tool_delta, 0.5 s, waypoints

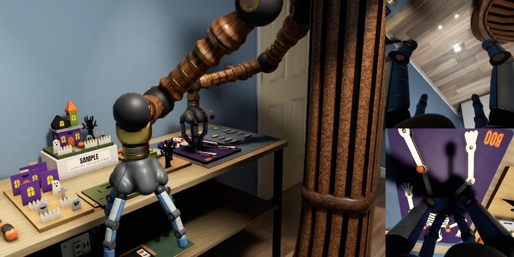R -12 507 1628, 0 100 0, -99 0 -14, 4, tips 0 -11 179, 12 0 179, 0 13 179, -13 0 179. L -135 433 728, 0 100 0, 53 0 85, 195, tips 0 110 179, 110 0 179, 0 -110 179, -110 0 179. Base. Camera 559, -1 26 97, 100 4 0

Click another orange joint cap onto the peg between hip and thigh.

R480484479501500501514t500491500i508500500m500508500r492500500 L501501499500500500500 B500500500
